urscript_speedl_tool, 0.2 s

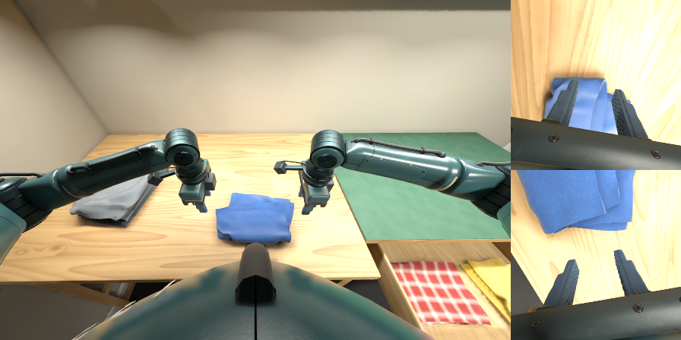R 141 420 287, 0 100 9, 1 -9 100, 47. L -147 421 293, -1 100 8, 1 -8 100, 44. Base. Head 0 45. Camera 1315, 0 71 71, 100 0 0

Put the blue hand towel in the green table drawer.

speedl(in_tool([0.002, 0.010, 0.006, 0.00, 0.00, 0.00]), a=5) # right
rq_move(146) # right
speedl(in_tool([-0.010, 0.015, 0.006, 0.00, 0.00, 0.00]), a=5) # left
rq_move(152) # left
set_base([0.000, 0.000, 0.00])
set_head([0.00, 0.00])
